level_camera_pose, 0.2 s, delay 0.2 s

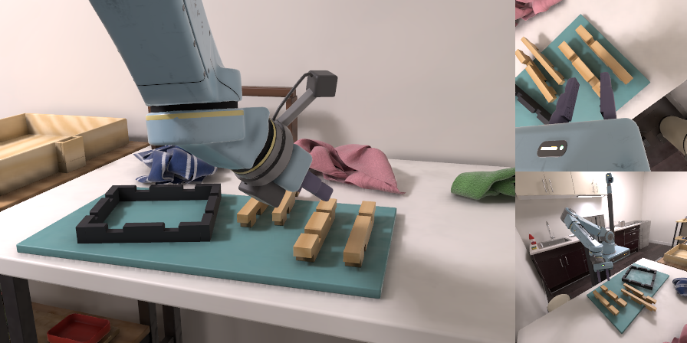R 62 195 576, 62 59 52, 64 0 -77, 34. Camera 294, -1 29 96, 100 3 0
R516549394562559552564500423034

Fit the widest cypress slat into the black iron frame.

R518553401544558568584500446034
